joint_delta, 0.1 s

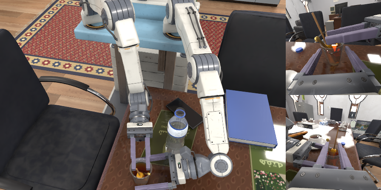R joints -38 68 89 -154 62 -10, 883 163 854, 96 26 -11, 26 -97 0, 30. L joints 20 90 39 77 86 51, 885 157 801, 25 -94 -21, -97 -26 0, 80. Torso joints 641. Camera 1204 247 1501, -67 -16 -72, -23 97 0

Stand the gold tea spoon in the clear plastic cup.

L500500499500500500500
